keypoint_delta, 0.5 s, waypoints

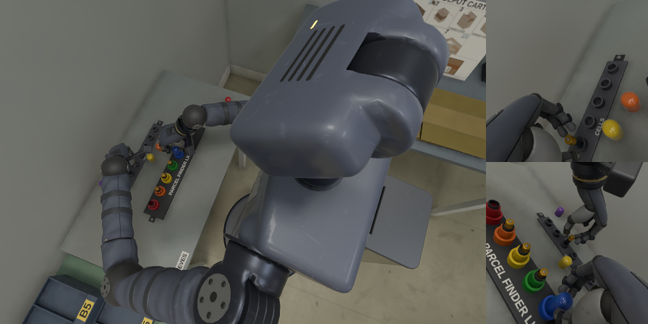R -249 848 357, 0 100 0, -100 0 -8, 20, tips 15 30 124, 24 65 125, 6 65 125, -10 40 65, -22 40 58. L -412 864 315, 0 100 0, 56 0 -83, 22, tips 15 -29 124, 24 -65 125, 6 -65 125, -10 -40 66, -22 -39 59. Base. Camera 1777, 0 94 34, 100 0 0

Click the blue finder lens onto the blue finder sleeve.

R500497500484499499516499502t501513496i499492498m500493498r500500494l501500496 L500500500t500500500i500500500m500499500r500500500l500500500
